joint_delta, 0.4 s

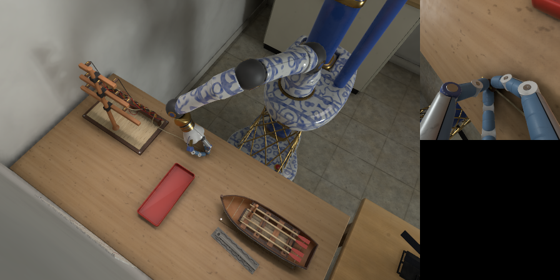R joints 18 66 -30 82 56 76 16, 480 -184 15, -1 57 -82, 3 -82 -57, 7, tips 0 -10 145, 12 4 145, -12 4 145. Torso joints 590. Base. Camera 964 77 1152, -42 -21 -88, -54 84 6

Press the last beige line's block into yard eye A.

R486472478513497522506493t500507496i483495490m517495491 T502 B500500500
